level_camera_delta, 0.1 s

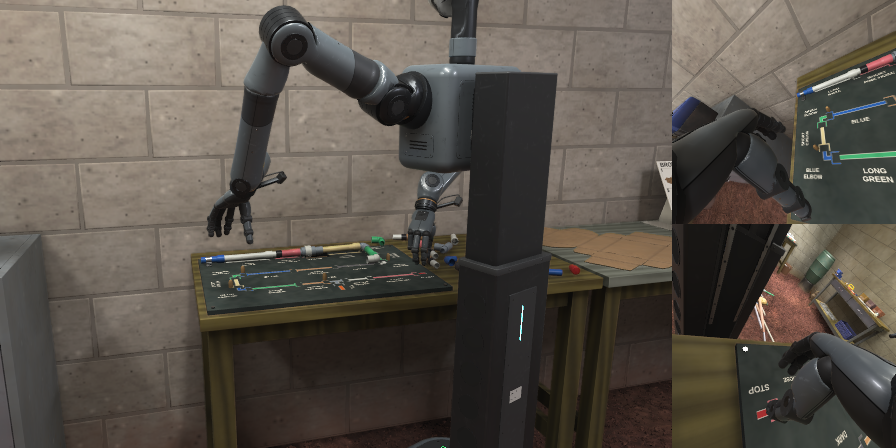R 258 470 1592, 1 100 0, -42 0 -91, 50, tips 17 13 124, 27 80 125, 6 80 125, -13 40 66. L -258 363 1421, 0 100 0, 71 0 -71, 96, tips 17 13 122, 29 -106 123, 6 -107 125, -18 -107 121. Base. Camera 543, 0 23 97, 100 0 0

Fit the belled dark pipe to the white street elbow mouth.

R500500501t500500500i500500500m500500500r500500500 L500500501500500500500 B500500467
